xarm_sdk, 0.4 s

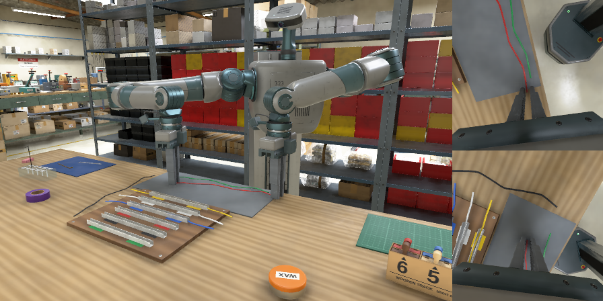R 402 -475 12, 0 0 -100, -92 38 0, 13. L 560 -182 12, 1 0 -100, -71 70 0, 13. Camera 1369 -421 350, -96 11 -25, 12 99 -1
right.set_servo_cartesian([402.0, -474.8, 12.0, -179.9, -0.1, -112.5])
right.set_gripper_position(86)
left.set_servo_cartesian([560.2, -181.7, 12.1, -179.9, 0.3, -134.6])
left.set_gripper_position(87)

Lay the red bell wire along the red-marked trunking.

right.set_servo_cartesian([401.7, -474.7, 8.9, -180.0, -0.1, -112.5])
right.set_gripper_position(65)
left.set_servo_cartesian([559.8, -182.0, 10.1, -179.9, 0.3, -134.6])
left.set_gripper_position(67)
